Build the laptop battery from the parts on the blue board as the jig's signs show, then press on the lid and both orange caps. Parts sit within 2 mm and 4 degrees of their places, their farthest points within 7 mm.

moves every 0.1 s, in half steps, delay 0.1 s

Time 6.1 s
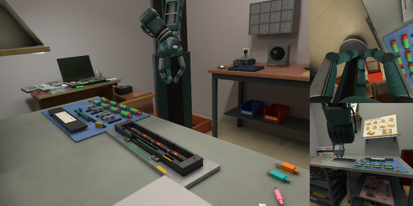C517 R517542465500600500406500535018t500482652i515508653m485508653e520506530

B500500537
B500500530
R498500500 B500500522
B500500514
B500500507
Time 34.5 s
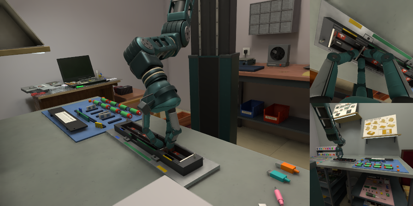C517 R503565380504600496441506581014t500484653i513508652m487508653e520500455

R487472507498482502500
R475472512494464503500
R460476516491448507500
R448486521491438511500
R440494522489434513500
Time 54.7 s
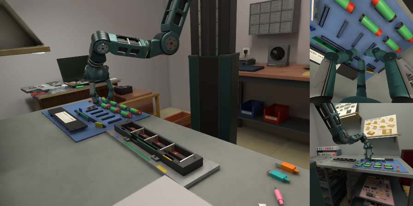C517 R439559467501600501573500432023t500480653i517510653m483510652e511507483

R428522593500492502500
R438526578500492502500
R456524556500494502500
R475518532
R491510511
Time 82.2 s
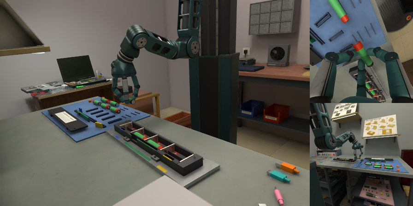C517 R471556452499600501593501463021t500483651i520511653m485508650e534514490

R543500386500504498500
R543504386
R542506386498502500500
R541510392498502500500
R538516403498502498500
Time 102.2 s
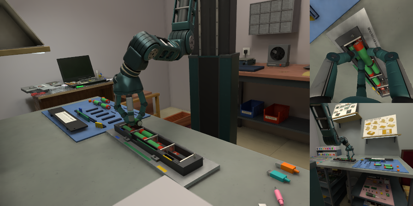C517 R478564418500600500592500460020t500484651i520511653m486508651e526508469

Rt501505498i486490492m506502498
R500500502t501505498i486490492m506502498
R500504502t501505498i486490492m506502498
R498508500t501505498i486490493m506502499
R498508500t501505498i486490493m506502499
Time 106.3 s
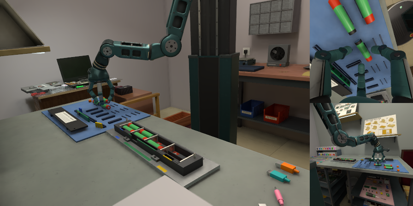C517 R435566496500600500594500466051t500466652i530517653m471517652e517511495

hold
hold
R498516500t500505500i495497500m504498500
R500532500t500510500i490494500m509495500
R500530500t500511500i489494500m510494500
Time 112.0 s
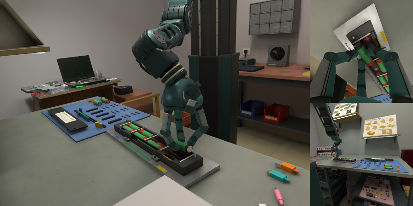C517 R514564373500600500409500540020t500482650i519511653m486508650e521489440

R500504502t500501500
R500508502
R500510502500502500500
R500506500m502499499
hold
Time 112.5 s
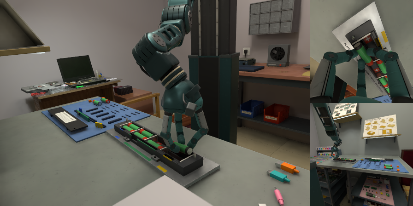C517 R514565374500600500409500541021t500482650i519511653m486508650e520489440

hold
R500500500
hold
hold
R500498500
Rt500499500i494496497m500500499
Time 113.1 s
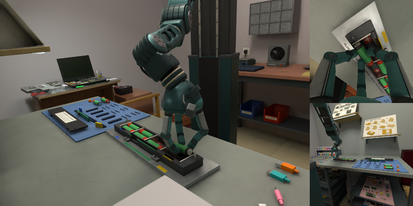C517 R514566374500600500409500541021t500482650i519511653m486508650e521489440

Rt500496501i498499498m496502501
Rt500493502i502501500m492504502
Rt500494502i503502500m492504502
Rt500496501
hold
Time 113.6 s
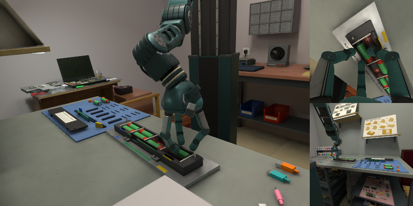C517 R514565374500600500409500541033t500475652i521512652m479512652e521489440

hold
R500492500t500497500i503502500m497501500
R500484500t500491500i507504500m493504500
R498480504500508500500i507504500
R495478512500520500500
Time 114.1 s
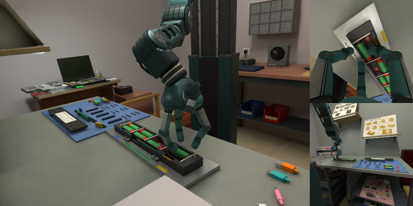C517 R514563374500600500409500542044t500469652i526515652m474515652e521489441

R476480538500536500500
R459482570500546500500
R446488595500542500500
R437496608500536500500
R435500612502530500500
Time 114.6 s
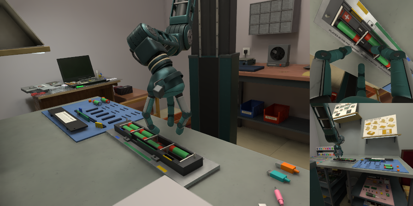C517 R505559390500600499428500570051t500466652i529517652m471517652e523503459

R435502610502526500500
R435502608502522500500
R435502608502520500500
R435500608502518500500
R435500610502518500500
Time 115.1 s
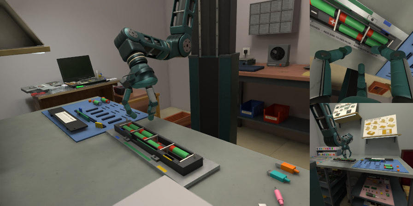C517 R485559424500600500448501585051t500466652i529517652m471517652e525511482

R435500610502516500500
R435502608502514500500
R433502606502514502500
R433500608502514502500
R433500610502514500500
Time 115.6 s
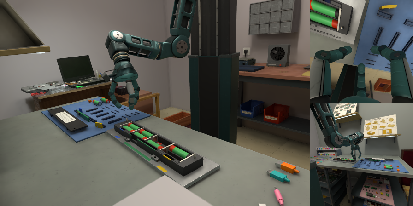C517 R470559451500600500460500592051t500466652i529517652m471517652e524512490

R433500610502512500500
R433500610502512500500
R433500608502512500500
R433502608502510500500
R433502608502510502500
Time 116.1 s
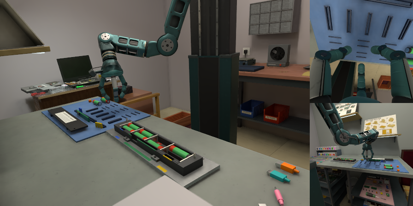C517 R450559484500600500472501596051t500466652i529517652m471517652e510508499

R433504608502510502500
R435510608502510500500
R439518605500510500500
R445524593500510500500
R459524568
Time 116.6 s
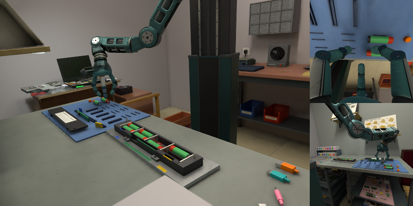C517 R434562511500600499481501598051t500466652i529517652m471517652e496500510

R476522540502504502500
R490514517
R498504504
hold
hold
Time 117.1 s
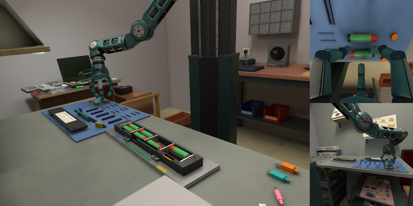C517 R430566519500600500484500599051t500466652i530517652m471517652e488492516

R500502502t500503500i498499500m502499500
R500508504t500505500i496498500m504498500
R500514504
R502518502i497498499
R500520500t500509497i488493496m512493496
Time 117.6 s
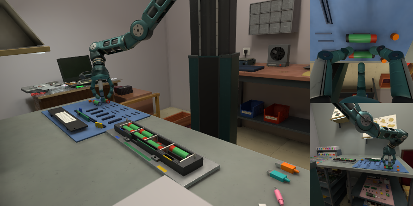C517 R430568520500600500484500599043t500470652i526515652m474515652e487492517

R500518500t500502499i497499499m502499499
R500512500t500508498i490495497m510494497
R500508500t500496502i505503502m495503502
hold
Ri507504503m494504503
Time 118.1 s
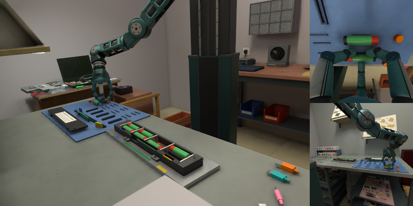C517 R430572520500600500484500599032t500475652i520512651m479512651e485490517

Ri503502501m497502501
Rm499500500
Rt500503500i498499500m503498500
R498500500t500509500i492496500m508495500
R498502500t500505500i497498500m503498500
Rt500505499i494496498m506497498
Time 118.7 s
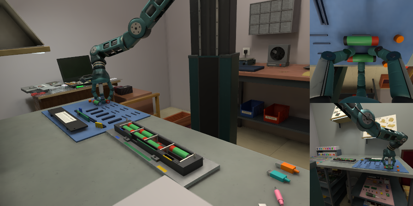C517 R430572520500600500484500599029t500478653i520512653m479512653e484489517

Rt500506497i491495496m510494495
Rt500505498i493496497m508495497
Rt500503499i496498499m506497498
R500500498t500503499i496498498m507496497
hold
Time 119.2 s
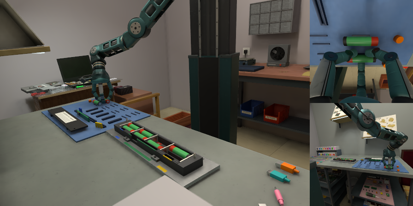C517 R429572520500600500484500599024t500481651i517510651m480511652e484489517

hold
hold
R500484500
R500464498
R508450485
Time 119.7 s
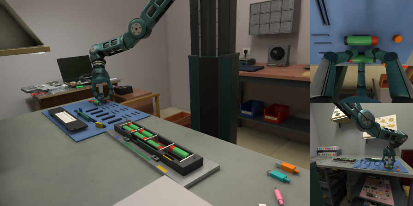C517 R429570520500600500484500599023t500481651i516509650m480511652e485490517

R517446468
R532452439t500503498i495497498m509495496
R545460414500502498500t500504498i494497497m510494495
R554476397t500505498
R557490391
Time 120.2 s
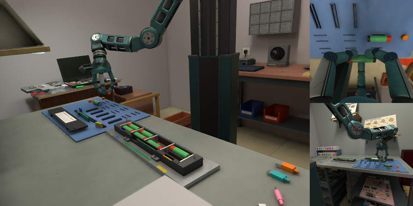C517 R439557501500600500484500599022t500482651i515509650m481511652e501503506

R557496389
R555498391500502500500
R555500391
R557500391
R557500391
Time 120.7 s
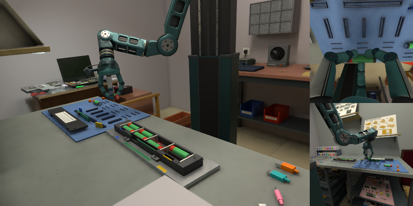C517 R453556474500600501485499599022t500482651i515509650m480511652e514510496

R557500391498502500500
R557500391
R555500391
R555500391498502500500
R555500391
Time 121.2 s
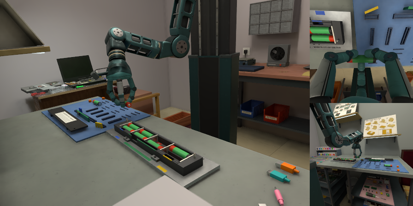C517 R468556443500600501487499599022t500482651i515509650m480511652e523512489

R555500391
R555500391
R557500391498502500500
R555500391
R555498391
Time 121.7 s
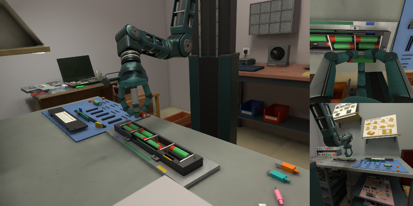C517 R485557410500600501488499599022t500483651i515509650m480511652e525510477

R555498391
R555502391498502500500
R555506391
R552512397
R547516406498502500500
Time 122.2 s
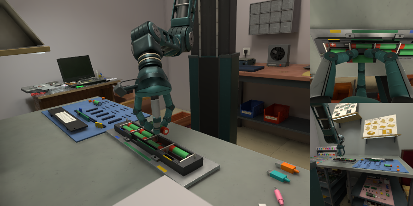C517 R501558379500600501489499599022t500483650i515509650m480511652e525502457

R535520433
R520520458
R506518482
R498514498
R498508502t500502499i496498499m509495496
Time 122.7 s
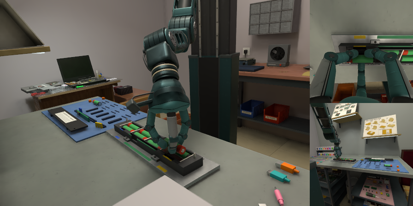C517 R506563369500600500490500599022t500483650i515509650m480511652e525497448

Rt500501500i498499500m507496497
hold
Ri498499499
R500500500t500501499
R500504500
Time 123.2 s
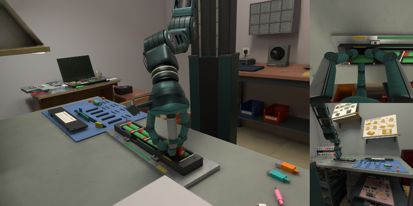C517 R506564369500600500490500599022t500482651i515509650m480511652e525497448

R500508500
R500508500
hold
R500502500
hold
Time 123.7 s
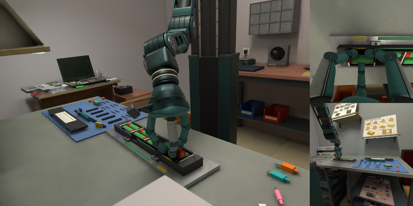C517 R506565369500600500490500599023t500482651i515509650m480511652e525497448

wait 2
R500498500m507496497
Rt500497501i502501501m503498499
R500498500t500494502i505503502m499500500
Rt500493502i506504502m498501500
Rt500494501i506503501m498501500
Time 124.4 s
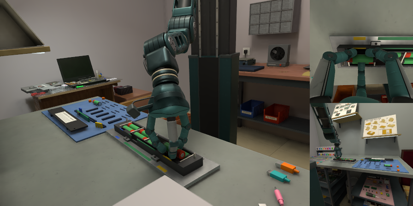C517 R506565369500600500490500599030t500477652i519511652m479512652e525497448

Rt500497500
Rt500499500i501501500
Rt500501500
R500498500t500497500i503502500m497502500
R500490502t500492500i507504500m492504500
R498482504
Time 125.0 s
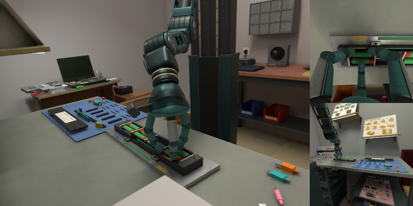C517 R506565369500600500490500599038t500472652i524514652m477514652e525497448

R490476515
R481474530
R466476557
R452480582
R442488597
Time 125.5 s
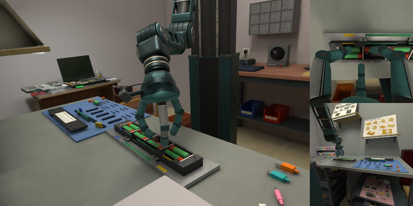C517 R499558381500600499490501599051t500466652i529517652m470517652e524503459

R438494602502498500500
R438500602
R438502602
R440500603502498500500
R438500602
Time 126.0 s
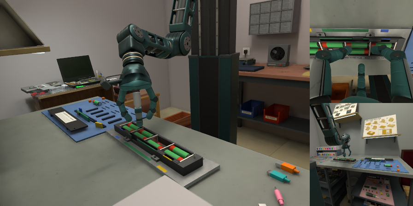C517 R484557407500600499489501599051t500466652i529517652m470517652e523509473

R437502604
R437500604
R438500602502498500500
R438502602
R438502602
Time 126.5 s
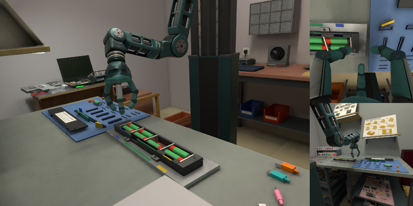C517 R465557439500600500487500599051t500466652i529517652m470517652e520511486

R438500602
R438500602502498500500
R438498602
R438500602
R438500602
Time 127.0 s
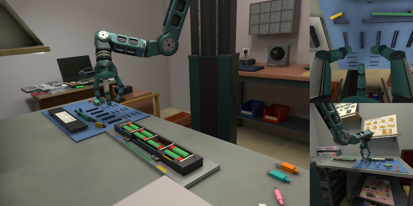C517 R450557464500600500486500599051t500466652i529517652m470517652e513509492

R438500602500498500500
R438498602
R438498602
R438500602502498500500
R440500597
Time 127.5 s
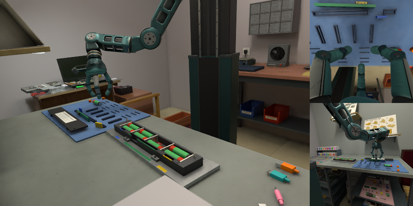C517 R432557493500600499485501599051t500466652i529517652m470517652e497502502

R447498587
R461500565
R478500540
R490500517
R498500504
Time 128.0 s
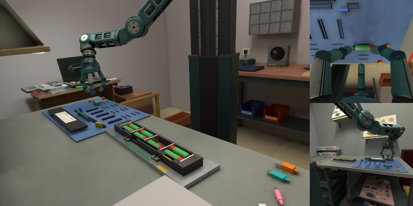C517 R422557512500600499484501599051t500466652i529517652m470517652e482487513

hold
hold
R500504500
R500518500e500518500
R500532500e502536498
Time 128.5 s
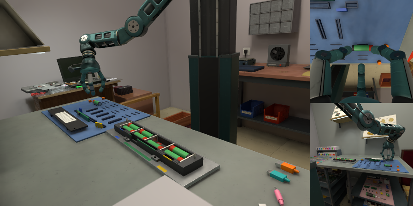C517 R421558512500600500484500599051t500466652i529517652m470517652e482487513

R502538498e502544498
R500532498e500536500
R500520500e500520500
hold
hold
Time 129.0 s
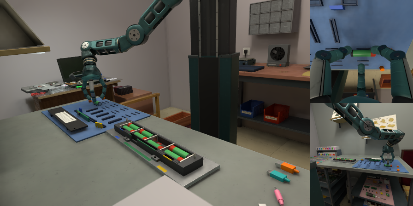C517 R422566511500600500484500599051t500466652i529517652m470517652e482496513

hold
hold
R500516498500498500500t500503500i497499500m503498500
R500532498t500509500i493496500m508496500
R500530500t500512500i490494500m510494500
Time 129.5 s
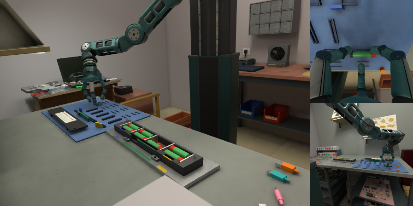C517 R422568511500600500484500599048t500468652i528516652m472516652e481496513

R500522500t500512500i490494500m510494500
R500512500t500505500i495497500m505497500
Rt500504499i495497498m506497498
R500502500t500506497i492496496m509495495
Rt500508496i491495495m512493494
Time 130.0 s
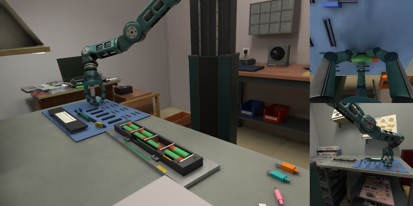C517 R422572511500600500484500599026t500480652i518510652m480511653e479493514

hold
Ri492496497
hold
Rt500505498
Ri493497497
Ri493497497m512493495
R502498500
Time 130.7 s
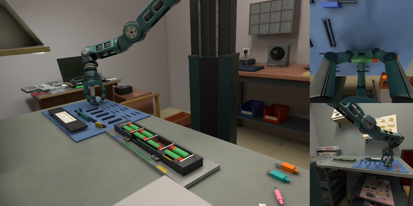C517 R421572511500600500484500599022t500482651i516509651m481511652e479493514

R500482500
R502466498i493498497
R508452485i494498497
R517446466t500504499i494498498m512492494
R534450437500502500500i494499498m512492494
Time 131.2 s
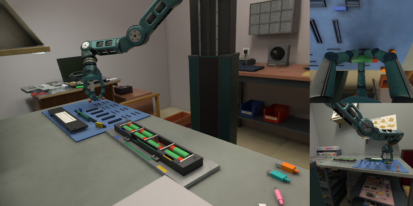C517 R422564509500600500484500599021t500483651i515509650m480511652e483497512

R549460410t500505498i493496497
R559474395500502500500
R561488388
R563496388500502500500
R563500388
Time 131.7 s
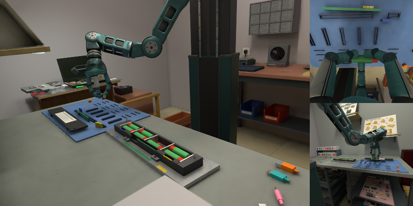C517 R437556483500600500485500599021t500483651i514508651m480511652e498510500

R563500390498502500500
R565500390
R569500390498502498500
R571500392
R571500394500502500500
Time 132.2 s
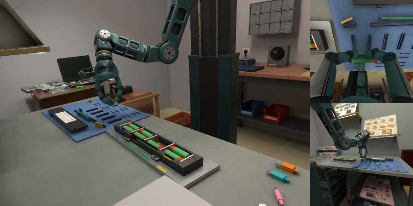C517 R457557449500600500487500599021t500483651i514508651m480511652e514518488

R571500394
R571500394498502500500
R573500395
R575500395498502500500
R575500395
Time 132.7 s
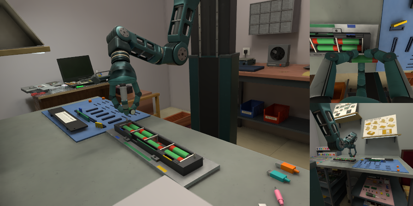C517 R475557422500600501489499599021t500483651i514508651m480511652e521519481

R577502397
R575506397498502500500
R570512402
R563516412
R547520436
